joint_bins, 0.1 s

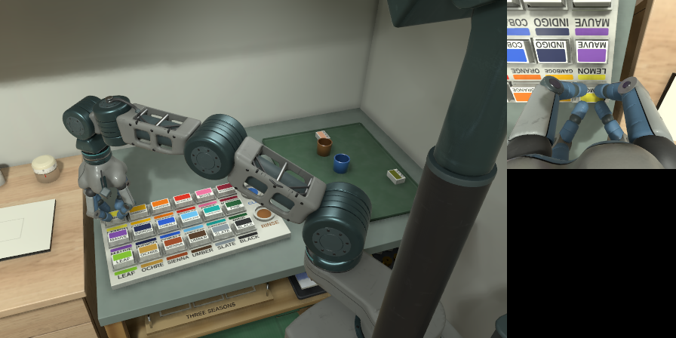R joints -20 -27 57 39 2 83 2, 582 438 52, 0 0 -100, 73 69 0, 24, tips 0 -22 156, 20 0 155, 0 20 155, -21 0 155. Torso joints 530. Base. Camera -250 427 774, 72 -31 -62, -39 -92 0

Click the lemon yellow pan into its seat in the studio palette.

128 129 131 128 127 125 128 13 128 132 126 123 128 125 128 123 125 133 128 125 128 128 128 128
